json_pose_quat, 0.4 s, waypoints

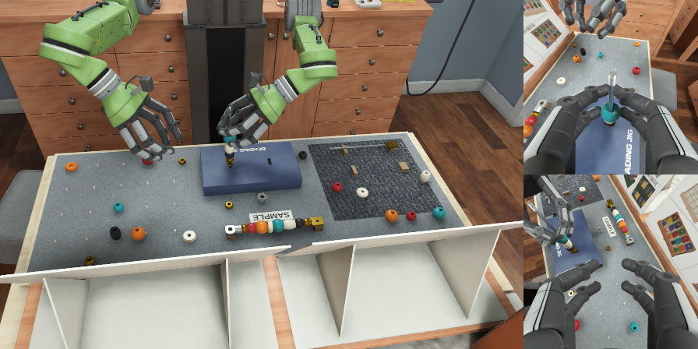R 590 -190 184, 22 61 -76, 94 -34 0, 30, tips 18 -23 147, 18 23 147, -18 23 147, -18 -23 147. L 518 -56 146, 14 -81 -57, -98 -17 0, 0, tips 18 6 146, 18 -7 146, -18 -20 147, -18 21 146. Base. Camera 1249 -132 757, -69 16 -71, 16 99 6
{"right": {"position": [0.590, -0.190, 0.184], "rotation": [0.198, -0.769, -0.538, -0.283], "gripper": 0.030, "thumb": [0.018, -0.023, 0.147], "index": [0.018, 0.023, 0.147], "middle": [-0.018, 0.023, 0.147], "ring": [-0.018, -0.023, 0.147]}, "left": {"position": [0.518, -0.056, 0.146], "rotation": [0.299, 0.680, -0.569, 0.353], "gripper": 0.000, "thumb": [0.018, 0.006, 0.146], "index": [0.018, -0.007, 0.146], "middle": [-0.018, -0.020, 0.147], "ring": [-0.018, 0.021, 0.146]}, "base": [0.000, 0.000, 0.000]}

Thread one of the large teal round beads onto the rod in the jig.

{"right": {"position": [0.590, -0.189, 0.184], "thumb": [0.018, -0.024, 0.147], "ring": [-0.018, -0.023, 0.146]}, "left": {"rotation": [0.296, 0.680, -0.569, 0.356], "gripper": 0.032, "thumb": [0.018, 0.027, 0.147], "index": [0.018, -0.027, 0.147], "middle": [-0.018, -0.027, 0.147], "ring": [-0.018, 0.027, 0.146]}, "base": [0.001, -0.001, -0.001]}
